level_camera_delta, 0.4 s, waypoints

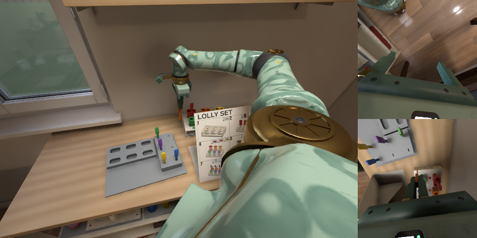R 5 406 534, -1 100 -1, -26 0 97, 7. L -470 617 -275, 0 100 0, -58 0 -81, 110. Base. Head -54 43. Camera 1416, 0 68 73, 100 0 0

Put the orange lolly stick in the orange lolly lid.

R631475591500515500493 L500500500 B500500500 E500500
